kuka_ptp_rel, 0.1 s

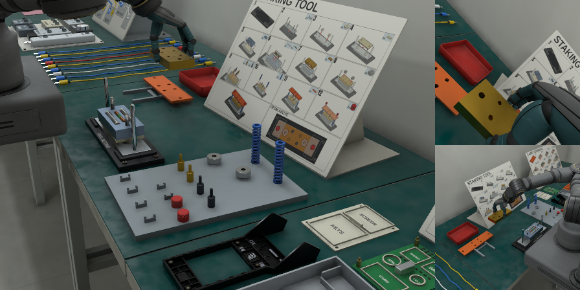R joints 70 82 94 137 -117 75 74, 438 56 140, 0 0 -100, 100 -1 0, 50, tips 13 9 105, 17 71 105, 4 72 106. Torso joints 578. Base. Camera 31 -961 434, 41 81 -42, 89 -45 1

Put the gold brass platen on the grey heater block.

PTP_REL {A1 -0.05, A2 0.01, A3 -0.05, A4 -0.11, A5 0.00, A6 -0.04, A7 -0.05}
GRIP(34.8)
SET_base({forward -21.3, left -13.4, turn_left 0.00})
